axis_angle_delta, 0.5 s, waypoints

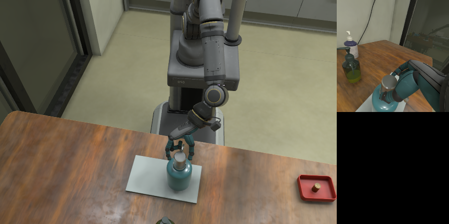R 585 -23 163, 55 6 -83, 10 -99 0, 33, tips 13 8 105, 12 69 105, 5 37 55. Base. Camera 1090 -10 1026, -61 -6 -79, -9 100 0

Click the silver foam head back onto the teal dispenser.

position: -4.5 -0.5 7.7; rotation: -0.01 -0.96 0.30 0.1; gripper: 4.6; thumb: -0.1 -0.8 0.0; index: 0.1 0.9 0.0; middle: 0.0 -0.1 0.6
